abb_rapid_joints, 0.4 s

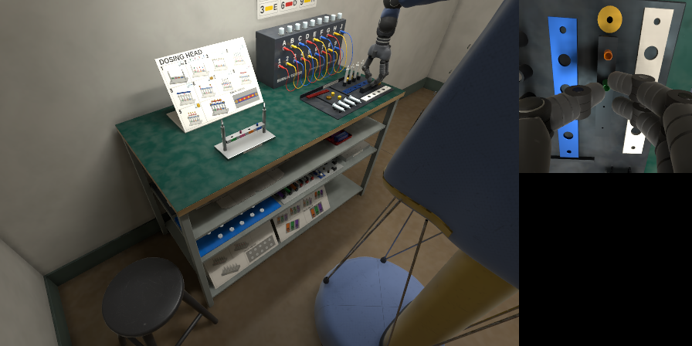R joints 109 69 -123 106 -74 2 -55, 657 -553 854, -1 0 -100, -100 -1 1, 5, tips 0 -12 175, 15 11 175, -15 18 178. Torso joints 671. Base. Camera -54 722 1474, 58 -45 -68, -62 -79 -1
MoveAbsJ [109.2,68.8,-122.8,106.1,-74.2,2.2,-54.9], vmax, fine, tool0;
g_MoveTo 4.5;
Set_thumb [0.0,-12.1,174.7];
Set_index [15.2,11.5,174.6];
Set_middle [-15.2,18.5,177.7];
Set_torso [671.2];
Set_base [0.0,0.0,0.0];

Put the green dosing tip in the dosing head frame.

MoveAbsJ [109.6,68.9,-122.5,106.3,-74.9,2.5,-54.7], vmax, fine, tool0;
g_MoveTo 1.9;
Set_thumb [0.0,-10.7,174.2];
Set_index [15.2,8.7,174.1];
Set_middle [-15.2,19.0,177.9];
